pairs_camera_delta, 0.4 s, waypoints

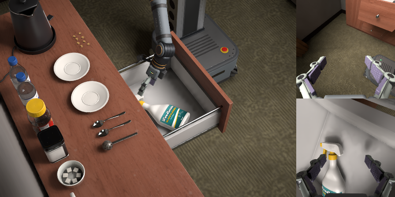R -11 -41 1926, -37 72 59, 44 -42 79, 106. L 764 -481 1926, -27 95 18, -91 -31 26, 106. Camera 1615, -1 -57 -82

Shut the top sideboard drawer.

R: position x=+3 y=-4 z=+4 rotation rx=+7.8 ry=+3.7 rz=-2.7 | L: position x=+0 y=+0 z=+0 rotation rx=-0.1 ry=+0.0 rz=+0.0
